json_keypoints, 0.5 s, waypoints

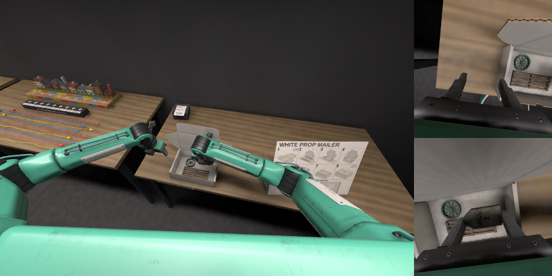R 549 32 97, 23 -5 -97, -18 -98 1, 70. L 561 270 149, 24 -5 -97, -19 -98 0, 64. Base. Camera 133 6 782, 65 2 -76, 3 -100 0
{"right": {"points": [520.7, 37.6, 213.4, 556.8, 75.9, 96.4, 540.7, -12.8, 97.2]}, "left": {"points": [533.1, 275.8, 265.7, 553.4, 228.5, 149.3, 569.2, 311.4, 149.0]}, "base": [0.0, 0.0, 0.000]}

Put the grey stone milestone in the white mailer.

{"right": {"points": [542.5, 34.4, 135.4, 578.7, 71.4, 18.9, 563.4, -13.5, 19.1]}, "left": {"points": [563.4, 334.1, 272.9, 574.7, 263.5, 172.2, 614.2, 305.4, 164.1]}, "base": [-0.2, 0.0, 0.000]}
